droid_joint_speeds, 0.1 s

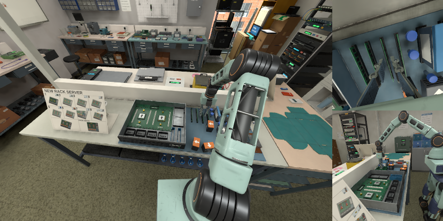R joints 25 49 12 86 -12 46 0, 569 -166 44, -1 0 -100, -15 -99 0, 18. Torso joints 441. Base. Head -1 47. Camera 0 134 697, 68 -1 -73, -2 -100 0

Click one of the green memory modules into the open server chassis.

[0.00, 0.00, 0.00, -0.01, 0.00, 0.01, 0.00, 1.00, 0.000, 0.000, 0.000, 0.00, 0.00, 0.00]
